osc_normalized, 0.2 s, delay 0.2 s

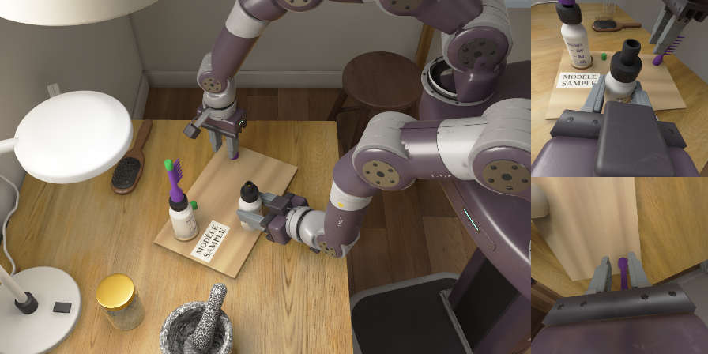R 480 -357 829, 0 1 -100, 76 -65 -1, 31. L 455 -186 825, 58 -71 -40, -78 -63 0, 47. Base. Camera 557 442 1765, -12 -59 -80, -97 23 -2

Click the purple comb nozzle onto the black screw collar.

[-0.046, -0.050, -0.068, 0.000, 0.000, 0.000, 0.33, 0.000, 0.000, 0.000, 0.000, 0.000, 0.000, 0.09, 0.000, 0.000, 0.000]
